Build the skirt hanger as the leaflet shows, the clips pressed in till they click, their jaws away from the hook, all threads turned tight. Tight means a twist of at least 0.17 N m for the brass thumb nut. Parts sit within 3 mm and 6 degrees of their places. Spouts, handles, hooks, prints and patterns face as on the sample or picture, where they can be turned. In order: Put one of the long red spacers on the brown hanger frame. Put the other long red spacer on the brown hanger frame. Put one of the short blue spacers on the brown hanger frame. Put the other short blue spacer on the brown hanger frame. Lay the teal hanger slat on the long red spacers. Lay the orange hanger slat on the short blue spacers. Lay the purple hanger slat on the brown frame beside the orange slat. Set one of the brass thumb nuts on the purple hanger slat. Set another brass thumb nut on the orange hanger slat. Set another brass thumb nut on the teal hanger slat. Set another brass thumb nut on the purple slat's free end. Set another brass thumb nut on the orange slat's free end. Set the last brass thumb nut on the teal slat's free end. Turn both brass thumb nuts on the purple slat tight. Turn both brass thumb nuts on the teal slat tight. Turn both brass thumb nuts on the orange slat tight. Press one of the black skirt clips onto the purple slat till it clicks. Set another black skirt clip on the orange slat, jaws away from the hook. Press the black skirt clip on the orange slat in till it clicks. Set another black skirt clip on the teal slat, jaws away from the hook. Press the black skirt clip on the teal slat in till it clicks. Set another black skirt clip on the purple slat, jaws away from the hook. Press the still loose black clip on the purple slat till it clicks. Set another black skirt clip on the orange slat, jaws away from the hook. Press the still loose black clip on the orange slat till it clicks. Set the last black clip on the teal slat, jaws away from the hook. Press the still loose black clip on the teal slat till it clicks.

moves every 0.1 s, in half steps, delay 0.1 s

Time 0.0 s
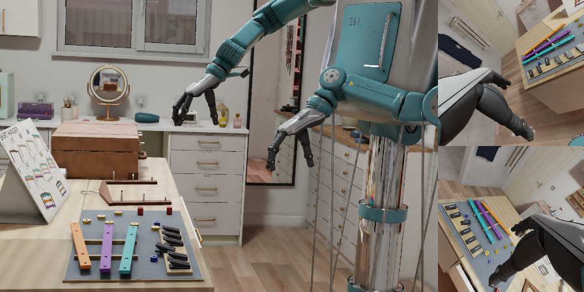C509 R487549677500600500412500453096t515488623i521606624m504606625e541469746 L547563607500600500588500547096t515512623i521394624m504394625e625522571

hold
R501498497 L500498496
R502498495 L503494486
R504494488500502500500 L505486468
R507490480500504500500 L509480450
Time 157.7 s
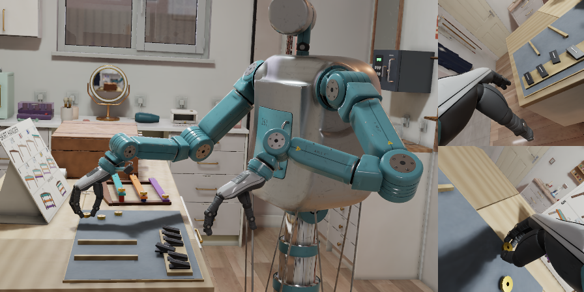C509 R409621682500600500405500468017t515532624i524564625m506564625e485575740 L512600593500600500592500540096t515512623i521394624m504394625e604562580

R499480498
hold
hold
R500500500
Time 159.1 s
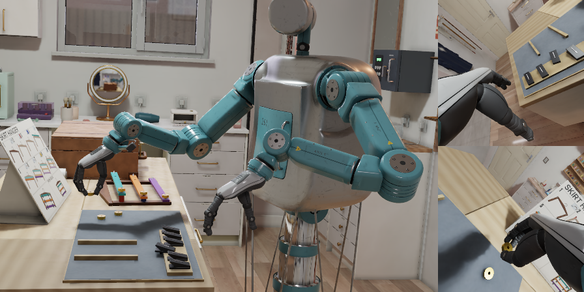C509 R411606690500600500404500473017t515532624i523563625m506564625e484574746 L512600593500600500592500540096t515512623i521394624m504394625e604562580

R522500605500516500500e526516582
R524500609502518499500e533512582
R524500609502518499500
R524502609500518500500
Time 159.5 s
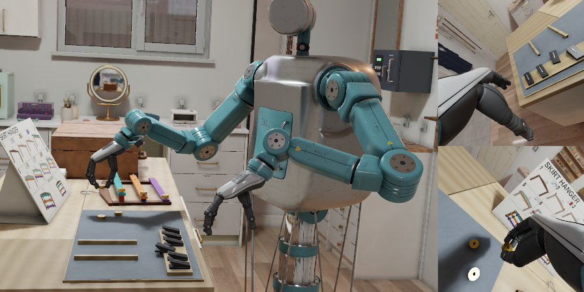C509 R415605709500600500402500483017t515532624i523563625m506564625e490578762 L512600593500600500592500540096t515512623i521394624m504394625e604562579

R524502610499518498500
R524500610499518498500
R523500611502520499500
R522500609502518499500t499510498
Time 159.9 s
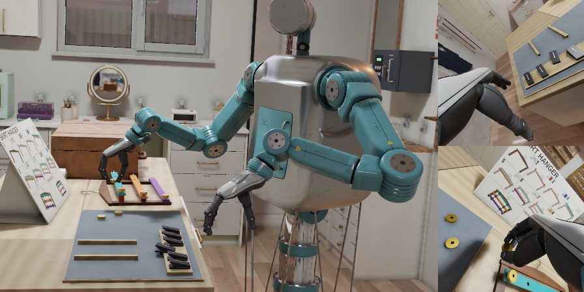C509 R421605735500600499400500497017t515532624i523563625m506564625e499578778 L512600593500600500592500540096t515512623i521394624m504394625e604562580

R524500609502518499500
R524500609500518500500
R524500610500518500500
R523500611502518499500
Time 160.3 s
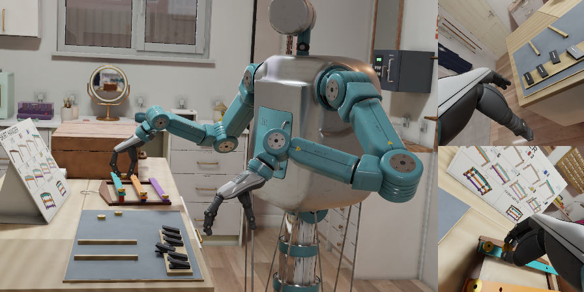C509 R425605755500600500400500509017t514531624i523563625m506564625e509575792 L512600593500600500592500540096t515512623i521394624m504394625e604562580

R522500609502518499500
R524502609500518500500
R524500610500518500500
R524500610502520499500
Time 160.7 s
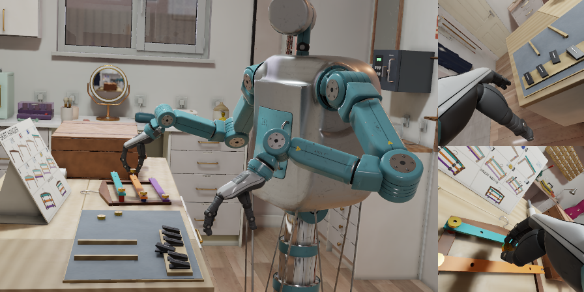C509 R430605781500600499403500523017t514531624i523563625m506564625e520572801 L512600593500600500592500540096t515512623i521394624m504394625e604562580

R524500609502520499500
R524502609502518499500
R524500610500518500500
R523500611500518500500
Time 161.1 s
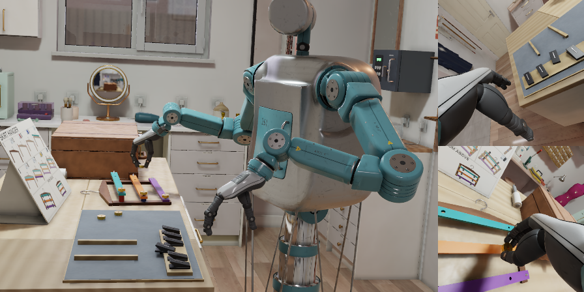C509 R435605801500600500406500534017t514531624i523563625m506564625e529569805 L512600593500600500592500540096t515512623i521394624m504394625e604562580

R522500609502518499500
R522502603502518499500
R520504588502516499500t501511497i500496499
R516510571500512500500
